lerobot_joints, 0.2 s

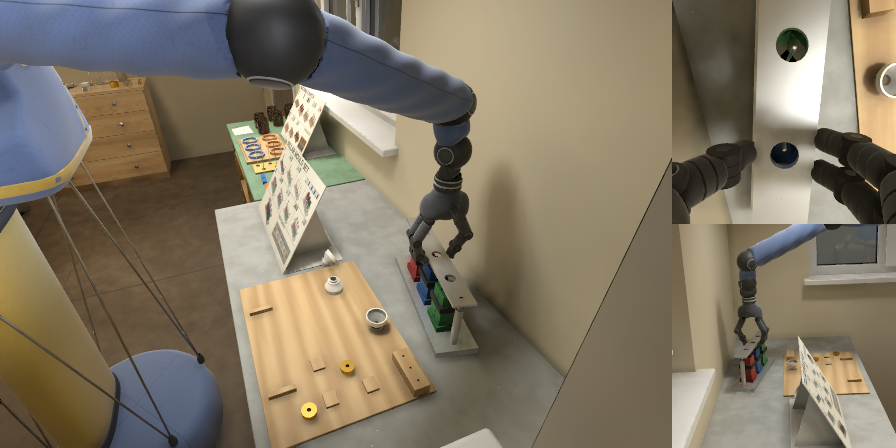R joints 88 35 -115 63 -67 10 -46, 928 -402 903, -2 0 -100, -97 23 2, 47, tips 0 -35 176, 15 35 178, -15 34 178. Torso joints 853. Base. Camera 462 -1011 1471, 27 79 -54, 94 -34 -4
{"j1.pos": 88.4, "j2.pos": 34.6, "j3.pos": -114.6, "j4.pos": 63.2, "j5.pos": -67.2, "j6.pos": 10.0, "j7.pos": -45.9, "grip.pos": 31, "thumb_x.pos": 0.0, "thumb_y.pos": -34.6, "thumb_z.pos": 176.0, "index_x.pos": 15.2, "index_y.pos": 34.5, "index_z.pos": 177.6, "middle_x.pos": -15.2, "middle_y.pos": 34.5, "middle_z.pos": 177.7, "t1.pos": 852.5, "forward.pos": 0.0, "left.pos": 0.0, "turn_left.pos": 0.0}

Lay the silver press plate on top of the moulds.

{"j1.pos": 88.1, "j2.pos": 34.6, "j3.pos": -114.6, "j4.pos": 63.0, "j5.pos": -67.0, "j6.pos": 9.9, "j7.pos": -46.0, "grip.pos": 21, "thumb_x.pos": 0.0, "thumb_y.pos": -19.3, "thumb_z.pos": 171.7, "index_x.pos": 15.2, "index_y.pos": 22.1, "index_z.pos": 174.7, "middle_x.pos": -15.2, "middle_y.pos": 22.1, "middle_z.pos": 174.9, "t1.pos": 852.6, "forward.pos": 0.0, "left.pos": 0.0, "turn_left.pos": 0.0}
